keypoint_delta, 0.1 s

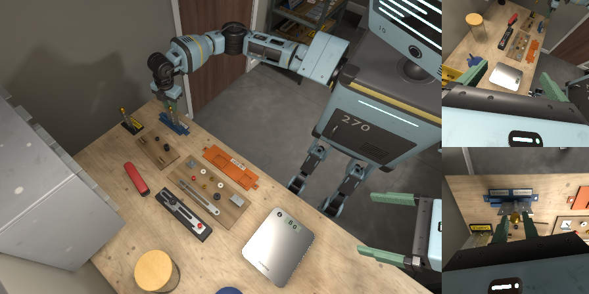R -203 785 700, -1 100 0, 88 1 -48, 29. L 300 500 146, -67 64 37, 49 0 87, 110. Base. Camera 917, 0 84 54, 100 0 0

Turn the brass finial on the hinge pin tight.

R500500500494500480506500520 B500500500
